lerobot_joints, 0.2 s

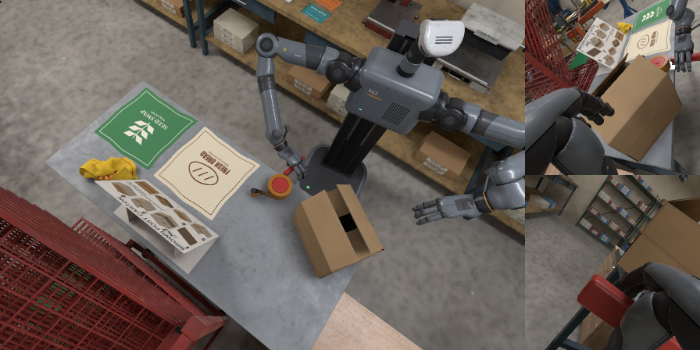R joints 22 94 -62 122 162 -24 -108, 348 -213 3, 11 33 -94, 32 88 35, 89, tips 17 -6 124, 28 99 125, 6 100 125, -17 100 121. L joints 19 101 7 120 128 -71 -23, 464 270 370, -1 0 -100, -50 87 0, 96, tips 17 13 122, 29 -106 123, 6 -107 125, -18 -107 121. Torso joints 662. Base. Camera 1022 -149 1299, -40 -13 -91, -45 89 7
{"right_j1.pos": 21.8, "right_j2.pos": 94.2, "right_j3.pos": -62.3, "right_j4.pos": 122.5, "right_j5.pos": 161.8, "right_j6.pos": -23.7, "right_j7.pos": -108.2, "right_grip.pos": 93, "right_thumb_x.pos": 16.6, "right_thumb_y.pos": -6.2, "right_thumb_z.pos": 123.9, "right_index_x.pos": 28.4, "right_index_y.pos": 99.4, "right_index_z.pos": 125.2, "right_middle_x.pos": 5.6, "right_middle_y.pos": 99.9, "right_middle_z.pos": 124.7, "right_ring_x.pos": -17.4, "right_ring_y.pos": 100.1, "right_ring_z.pos": 121.1, "left_j1.pos": 19.5, "left_j2.pos": 101.4, "left_j3.pos": 6.6, "left_j4.pos": 119.8, "left_j5.pos": 127.8, "left_j6.pos": -71.2, "left_j7.pos": -22.6, "left_grip.pos": 100, "left_thumb_x.pos": 16.5, "left_thumb_y.pos": 12.8, "left_thumb_z.pos": 121.7, "left_index_x.pos": 29.1, "left_index_y.pos": -106.4, "left_index_z.pos": 123.3, "left_middle_x.pos": 5.6, "left_middle_y.pos": -106.6, "left_middle_z.pos": 124.8, "left_ring_x.pos": -18.0, "left_ring_y.pos": -107.1, "left_ring_z.pos": 121.1, "t1.pos": 661.6, "forward.pos": 0.0, "left.pos": 0.0, "turn_left.pos": 0.0}

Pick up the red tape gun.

{"right_j1.pos": 10.1, "right_j2.pos": 90.8, "right_j3.pos": -51.1, "right_j4.pos": 120.0, "right_j5.pos": 162.6, "right_j6.pos": -26.3, "right_j7.pos": -111.4, "right_grip.pos": 93, "right_thumb_x.pos": 16.6, "right_thumb_y.pos": -6.2, "right_thumb_z.pos": 124.0, "right_index_x.pos": 28.1, "right_index_y.pos": 99.3, "right_index_z.pos": 125.2, "right_middle_x.pos": 5.6, "right_middle_y.pos": 100.1, "right_middle_z.pos": 124.7, "right_ring_x.pos": -16.9, "right_ring_y.pos": 100.5, "right_ring_z.pos": 120.9, "left_j1.pos": 20.1, "left_j2.pos": 101.5, "left_j3.pos": 6.1, "left_j4.pos": 119.7, "left_j5.pos": 128.0, "left_j6.pos": -71.3, "left_j7.pos": -22.6, "left_grip.pos": 100, "left_thumb_x.pos": 16.7, "left_thumb_y.pos": 12.2, "left_thumb_z.pos": 122.0, "left_index_x.pos": 29.1, "left_index_y.pos": -107.3, "left_index_z.pos": 122.8, "left_middle_x.pos": 5.6, "left_middle_y.pos": -107.1, "left_middle_z.pos": 124.9, "left_ring_x.pos": -18.4, "left_ring_y.pos": -106.9, "left_ring_z.pos": 121.1, "t1.pos": 660.3, "forward.pos": 0.0, "left.pos": 0.0, "turn_left.pos": 0.0}
